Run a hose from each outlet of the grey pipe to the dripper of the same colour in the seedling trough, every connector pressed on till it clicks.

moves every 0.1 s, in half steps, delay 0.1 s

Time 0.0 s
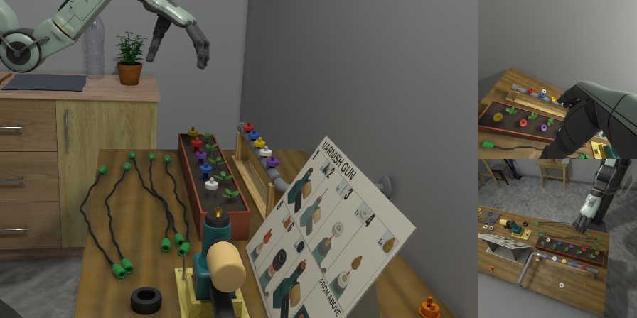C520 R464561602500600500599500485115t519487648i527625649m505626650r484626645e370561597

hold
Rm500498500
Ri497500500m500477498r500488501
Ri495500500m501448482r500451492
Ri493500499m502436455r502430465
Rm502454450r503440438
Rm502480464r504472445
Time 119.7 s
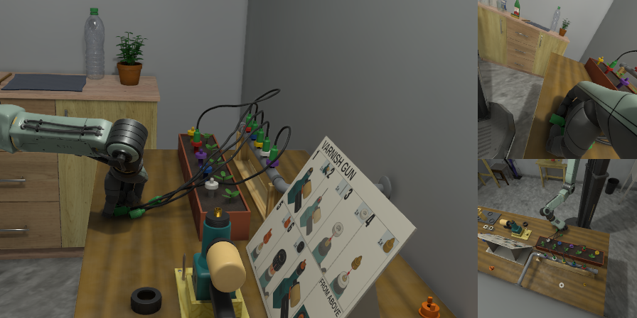C520 R436642542477597502511501599010t523536629i524577631m508552589r487548579e366581526

Ri500495500
Rt499501500i500495500
Rt499498500i500499500
Rt500504497i501495497m500500499r500500499
Rt501511494i502490494m500500496r500500497
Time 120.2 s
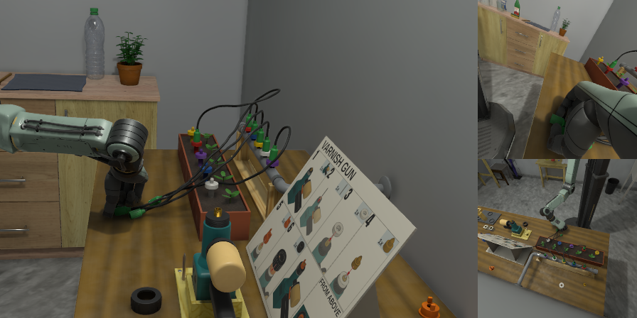C520 R436642542477597502511501599006t522537629i524572631m508552589r487548579e366581526

Rt502516492i503487492r500500496
R500498500t502514494i502488494m500500496
R500494500t502514494i502487494m500500496r500500497
R500490500m500500496r500500497
R500486500t502514494m500500496r500500497
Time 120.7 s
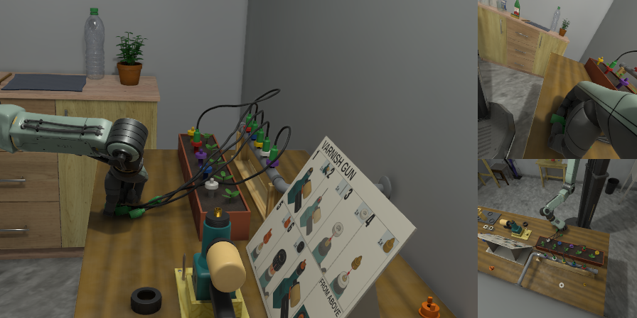C520 R436642542477597502511501599003t522539627i524570629m508552584r487548575e366581526

R499474499m500500496r500501497
R502462496500500497500m500500496r500501497
R508452482500500489500
R514446468501500477500m500501498r500501497
R518454458501498469500
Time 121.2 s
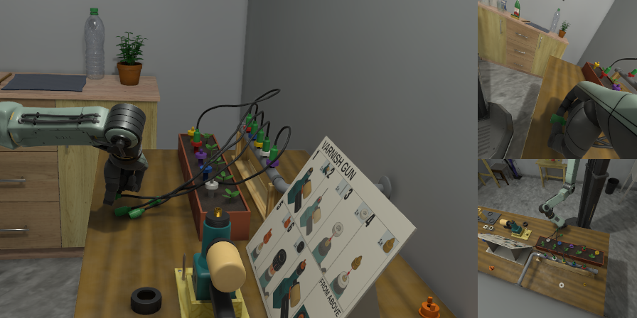C520 R437633541481598502511500599003t522539628i524570630m508552577r487549570e365581526

R520466454501498466500
R527472456500498465500m500501499r500502499
R535474461498498463500
R542474474500500465500
R546474487501500463500
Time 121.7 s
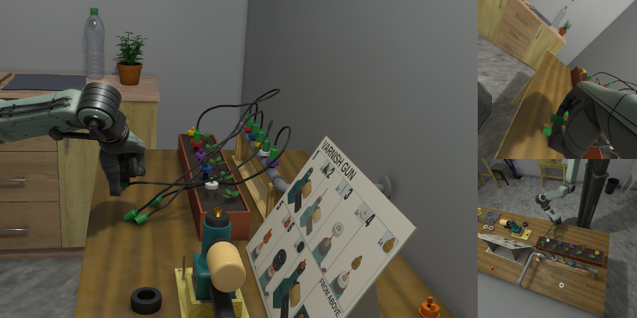C520 R445623529514599502509497600003t522539628i524570630m508554576r487552568e359582524

R548474496500498462500
R549474503500498462500
R549474509500500462500
R546476511501500463500
R546478514501498463500
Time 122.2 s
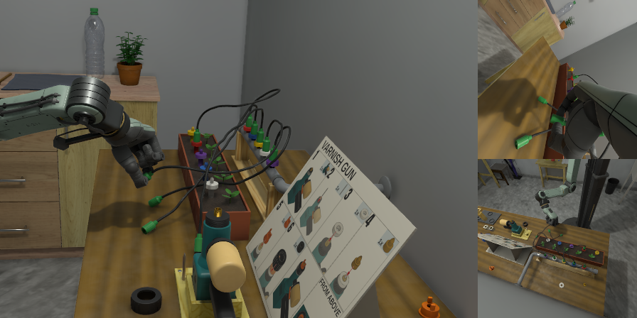C520 R460615528548588502507494600003t522539628i524570630m508554576r487552567e357583525

R548478516500498462500
R546480517500500462500
R545482518501500463500
R545482518500498462500
R548484518501498460500
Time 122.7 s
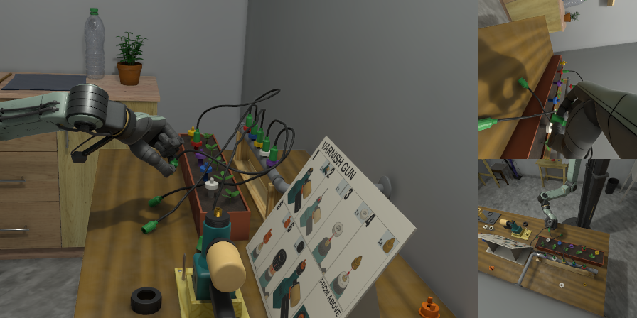C520 R475608532575566503503492600003t522539628i524570630m508554576r487552567e354583526

R548488518503498462500
R550492518501498463500
R555500520499500470500
R555510520501500480500
R539520512500500489500
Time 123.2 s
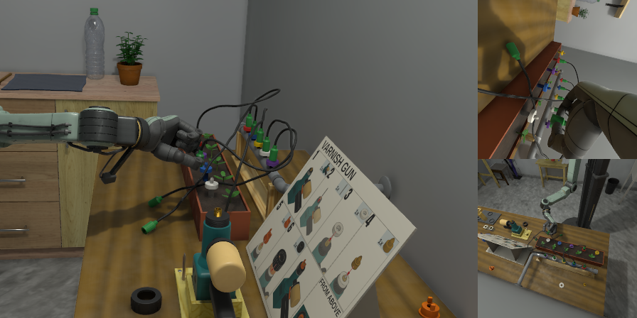C520 R490604537593538504499491600003t522539628i524570630m508554576r487552567e356583526

R517526506
R504518502
hold
hold
hold
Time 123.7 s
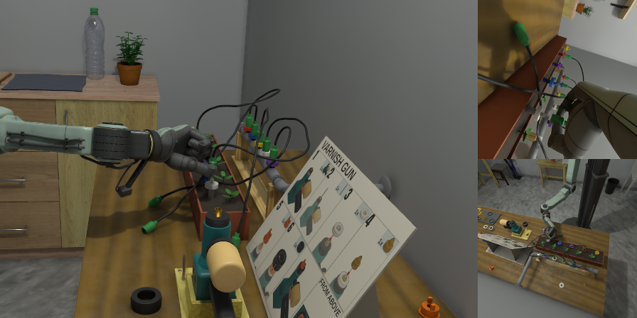C520 R495608539594533504499491600003t522539628i524570630m508554576r487552567e360582526

hold
hold
R500502500
R500508500501500499500
R500510500504500499500t503514494
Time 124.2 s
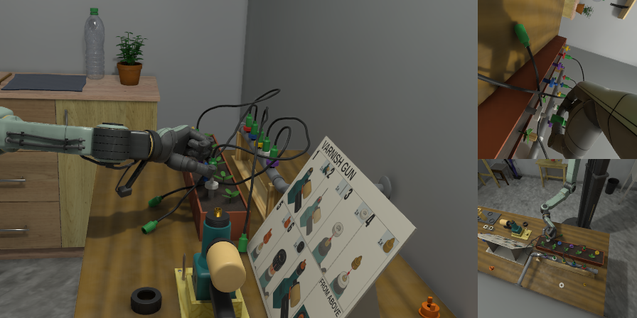C520 R495609539594533504499491600003t522539628i524570630m508554576r487552567e360582526

R500510500504500499500
R500510500
R500512500
R500512500
R500510500
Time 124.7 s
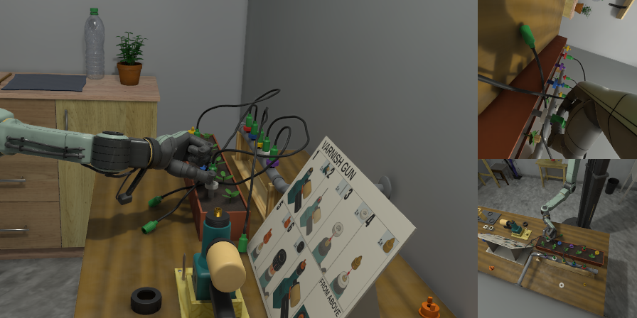C520 R495612539595532505499489599004t523539628i524570630m508554576r487552567e361582526

R500512500
R500514500
R499516501
R500518500
R500522500
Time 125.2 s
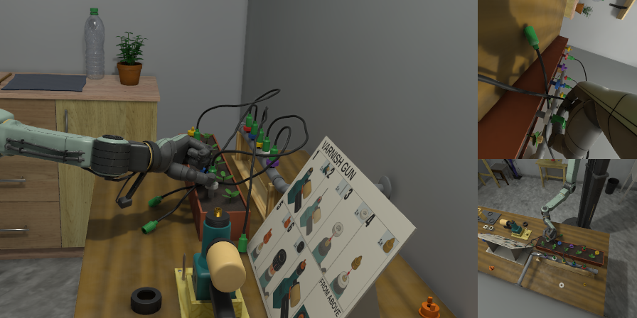C520 R495614539595532505499489599003t521540628i524570630m508554576r487552567e361582525

R500524500
R500528500t503513494i503486493
R500526500
R500528500t504515494i503485493
R500530500
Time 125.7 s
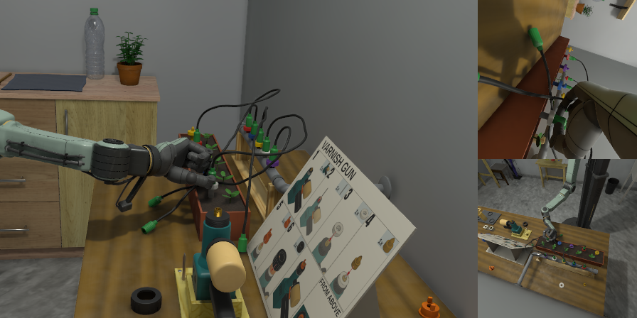C520 R495616539595532505499489599003t519541627i526570630m508554576r487552567e362582525

R499532501
R500536500
R503502500
R501500501
Rt506514494i502483491
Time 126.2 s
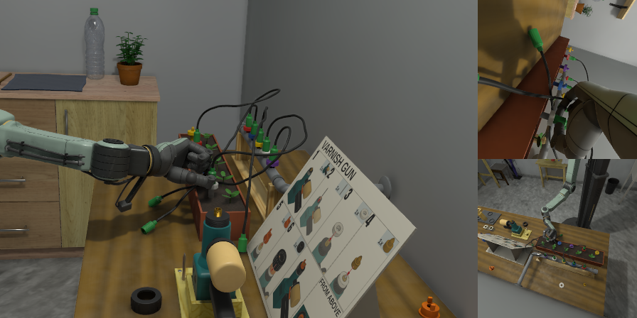C520 R495616538594533505499489599002t519541627i526570631m508554576r487552567e362582525

hold
hold
R503506500
R500506500
R500504500
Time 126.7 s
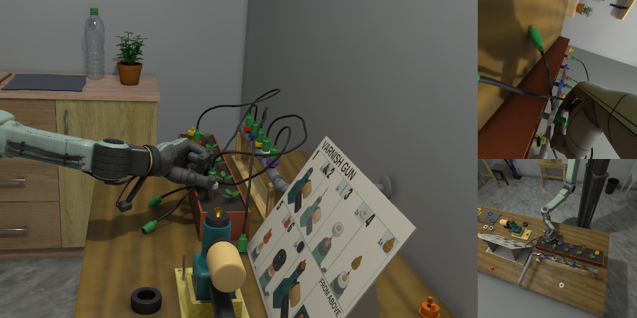C520 R495616539595532505499489599002t518541627i524570630m508554576r487552567e361582525

R501502501
hold
hold
R500500500
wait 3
Rt505515494
R500502500t504511496i502488494m500499502r500499502
Rt504502500i500499497m500498508r500498506
R500504500t504494501i499509499m500499509r500497510
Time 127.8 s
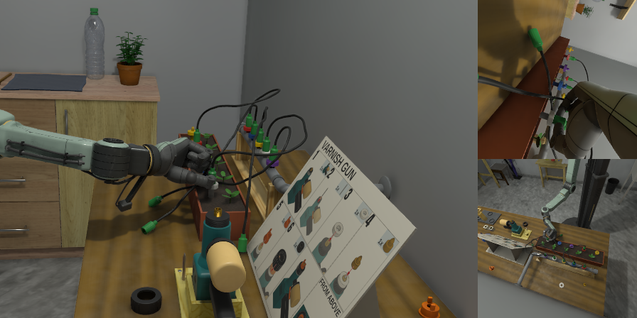C520 R495615539595532505499489599003t519540627i524570631m508554576r487552568e361582525

Rt504493502i499511500m500500507r500498509
R501502501t503492502i499510501m500500507r500499506
Ri499504501r500500503
Rt500498500
Ri500499500
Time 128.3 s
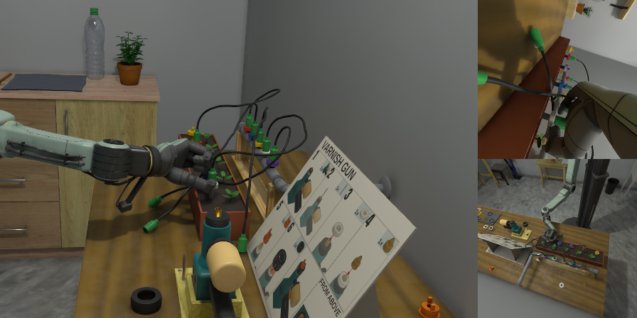C520 R495616539595532505499489599016t523532629i523581631m508552588r487548579e361582525

Rt499501500
hold
R490494498t500501500
R475488496
R467482482
R467474462
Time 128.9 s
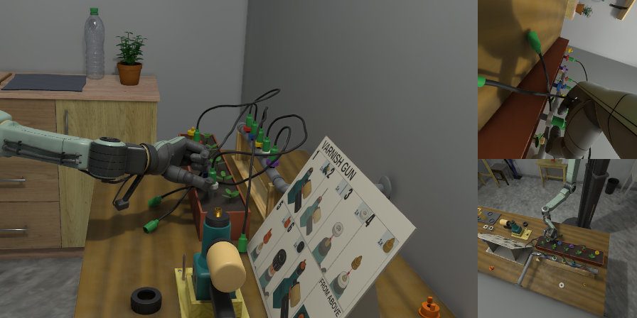C520 R493615538594532505499489599015t522532629i523581631m508552589r487549580e358583526

R489478442490498501500
R518488428479498504500
R539494425473500506500
R546500429470500506500
R549506435469500508500
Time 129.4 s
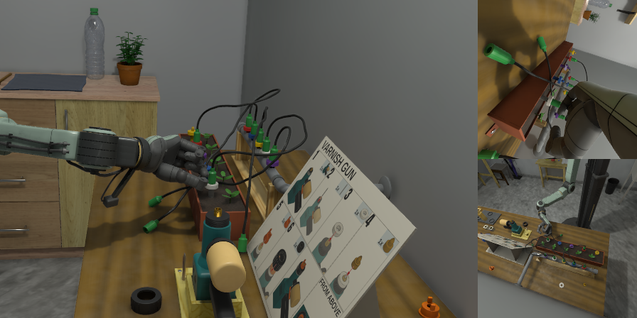C520 R492610522594535501498502600015t522532629i523581631m508552589r487549580e362582523

R551510441469500508500
R551516455476500506500
R548522472484500504500
R537522490491500503500
R523518501
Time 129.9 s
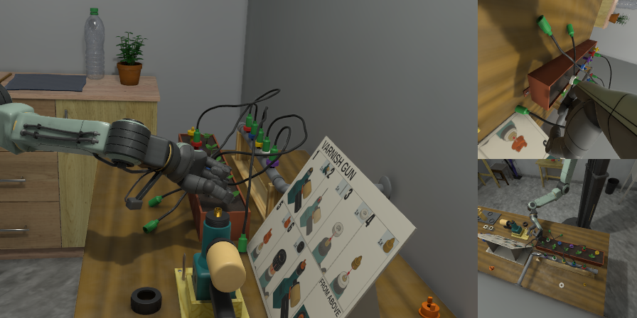C520 R506614508592539493496526596015t522532629i523581631m508552589r487549580e377576516

R511510503
hold
hold
hold
hold
R508506503500502500500
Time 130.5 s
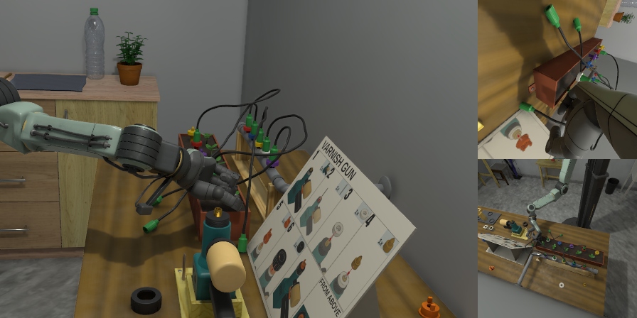C520 R510617508592539493496527596015t522532629i523581631m508552589r487549580e381575515

R515512505
R518514505
R517514503499500501500t500501500i500498500
R513512502t500504500i501495500
R507506502i501495500
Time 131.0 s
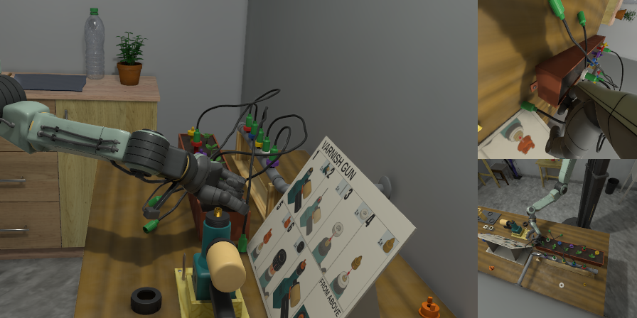C520 R513620509591540492497528596015t522532629i523580631m508552589r487549580e384573515

Rt500504500i501495500
Ri500495500
Ri500495500
R500500500t500502500i501495500
Rt500503500i501495500
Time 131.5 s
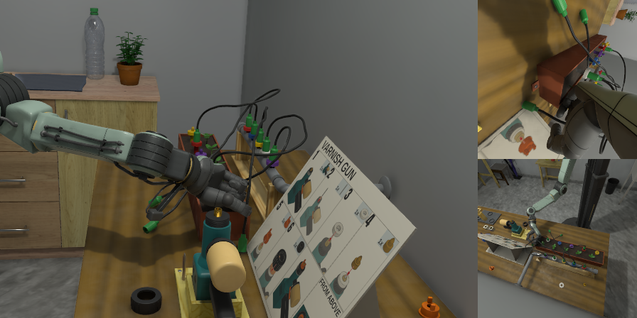C520 R514621509591540492497528596006t523537629i524572631m508552589r487549580e385573514

Ri501495500
Rt499504500i500495500
Rt499505500i500495500
Rt500505499i501495499
Rt500505499i501495499
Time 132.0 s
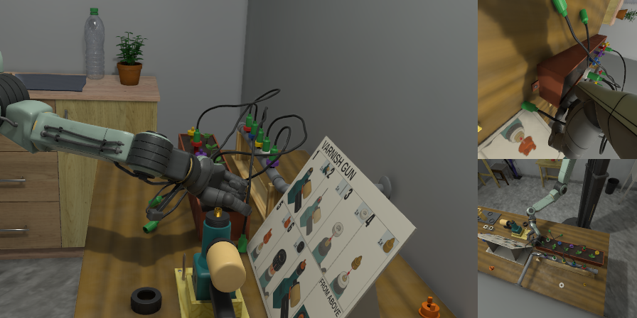C520 R514621509591540492497528596000t522542630i525565631m508552589r487549580e385573514

Rt500506499i501494498
R499496501t500504498i500496498
R490484501t501511494i502490494m500500497r500500497
R479470501t502517490i503485489m500499496r500500496
R466450502503502503500t502518490i503484489
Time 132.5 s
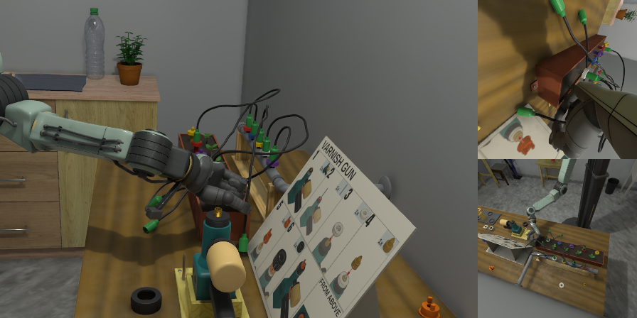C520 R513619509591540492497528596000t522544630i525563631m508552589r487549579e384573515

R457432504505504509500m500500496r500500497
R450422511508506514500m500500496r500500497
R446418518512506522500m500500496r500500497
R445416527515508524500m500500496r500500497
R447420537515508527500m500500496r500501497
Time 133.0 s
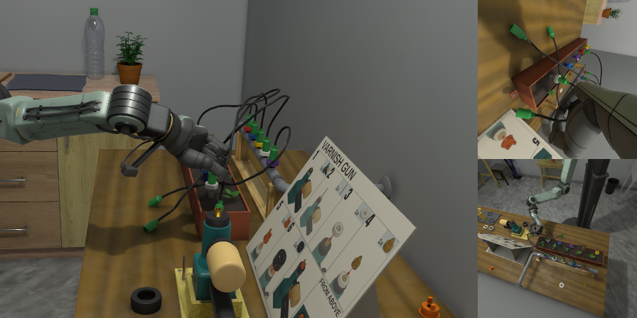C520 R501601512586550491498522598000t523545629i525563631m508552582r487549573e376577517

R448426549516508529500r500501497
R450432558515508527500m500501497r500501497
R451444568516508526500r500501497
R450456575516508526500
R447472581516508529500m500502499r500502499
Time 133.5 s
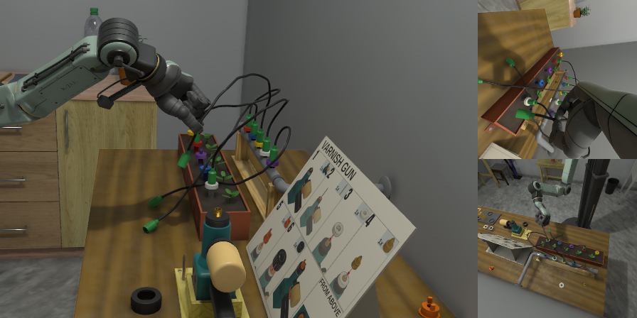C520 R486583526570571493503507600000t523545629i525563631m508553577r487550569e376578520

R447490583516508529500
R445506582515508527500
R445520579516508526500
R445532576516508526500
R448540573516508526500
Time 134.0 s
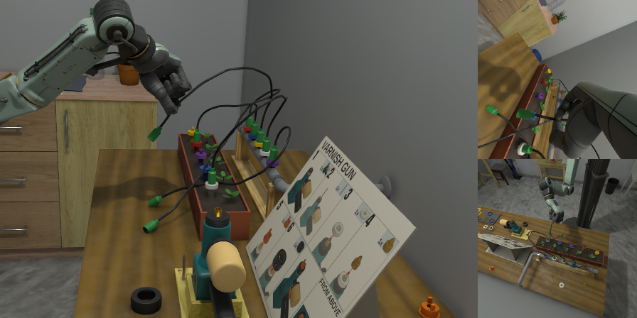C520 R470582548550587499511495599000t522545629i525563631m508554576r487552568e372579527

R451550568516508526500
R454558562516506526500
R463570551515506524500
R472582537515508524500
R484592521516508526500
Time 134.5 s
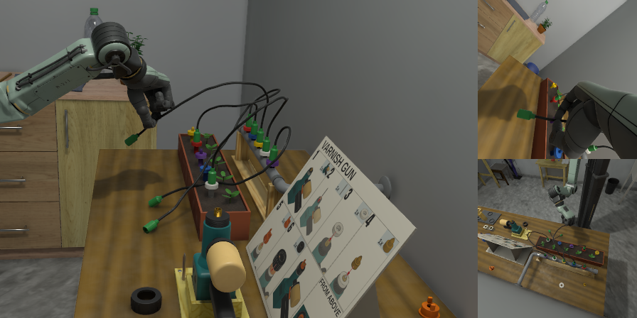C520 R456597567527596509522485596000t522545629i525563631m508554576r487552568e361582530

R496600507516508526500
R501602499513508523500
R500598497511506517500
R499588499507504510500
R500574500503502506500
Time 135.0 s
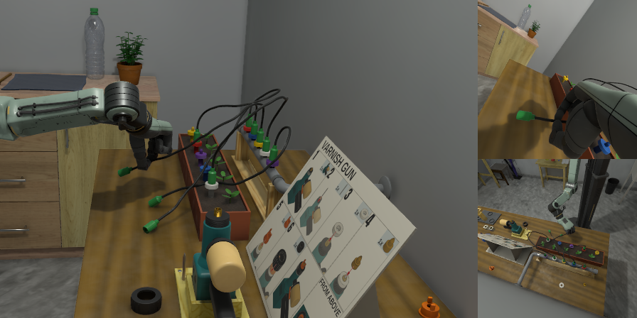C520 R453625570506598521533478592000t522545629i525563631m508554576r487552568e359583530

R500554500
R501536499
R500518500
hold
hold
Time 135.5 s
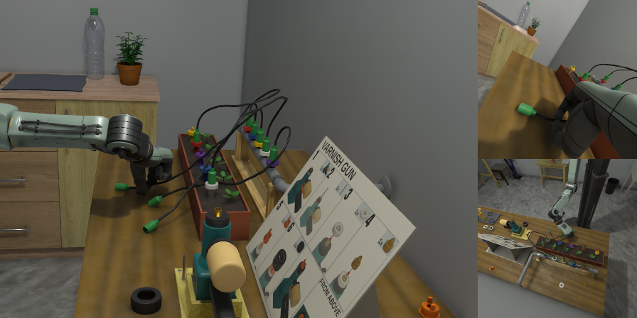C520 R453639570503597523534478591000t522545629i525563631m508554576r487552568e360582530

hold
hold
Rt502514492i503487492m500499501r500499501
Rt501504496i500499496m500499506r500498505
Rt500492499i498513500m500496508r500499507
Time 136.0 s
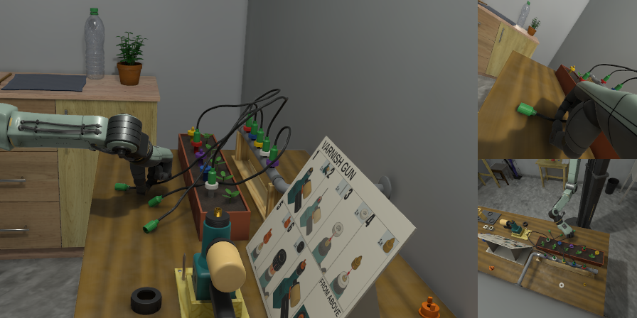C520 R453639571504597522534478591000t522544629i525563631m508554576r487551568e360582530

Rt500487501i498517500m500499507r500498509
Rt500486503i497517501r500498508
Rt500493501i499508501m499501506
Ri500502500
Rt500501499
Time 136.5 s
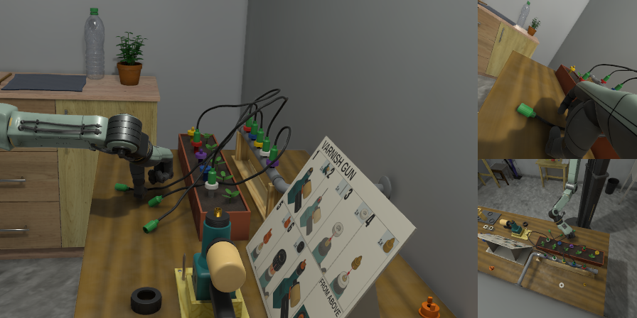C520 R453639571504597522534478591017t522531630i523582631m508552587r487548580e360582530

hold
hold
R497496500
R494486500
R489480500498500504500
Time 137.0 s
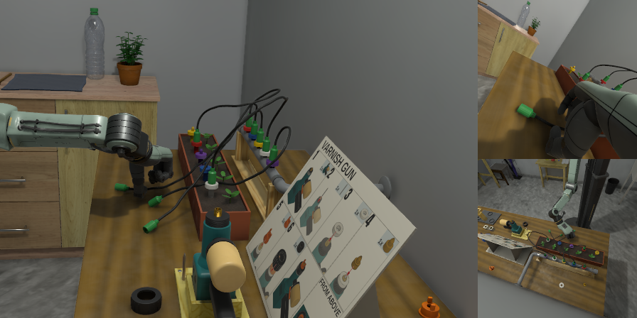C520 R453638571504597522534478591016t522532629i523581630m507552589r487548580e359582530

R484480501497496511500
R479484504495490518500
R477488505494486525500
R476494504494486528500
R474500505492486529500
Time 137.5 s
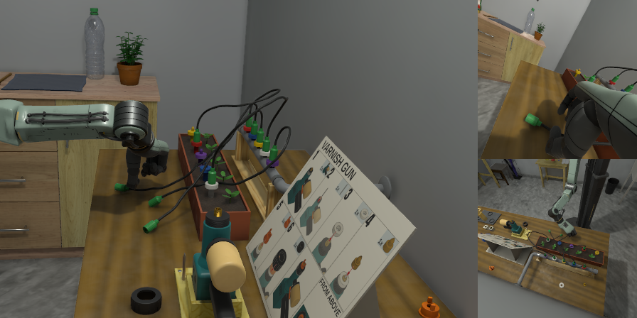C520 R447633571487598518530487595015t522532629i523581630m507552589r487548580e363582530

R473502503492486529500
R473502503492486529500
R473506503494488522500
R473512503497492514500
R476514504498496507500
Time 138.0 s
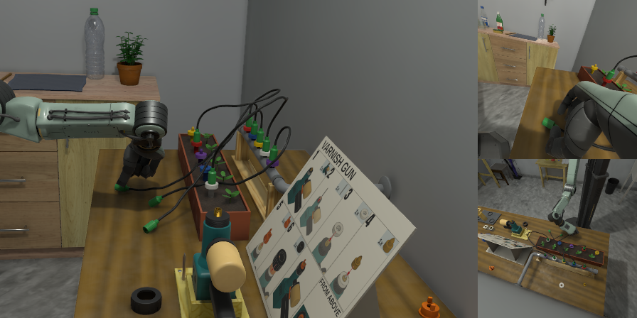C520 R438634572462592509520499598015t522532629i523581630m507552589r487548580e372579532

R483512502
R490508501
hold
R500502500
hold
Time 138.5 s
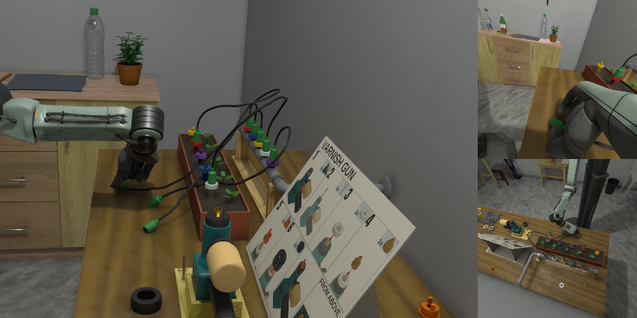C520 R435637572460591508519500598015t522532629i523581630m507552589r487548580e371580532

hold
hold
R501508501499506501500
R503516503500512503500
R501518504500516503500
R501518504500514503500
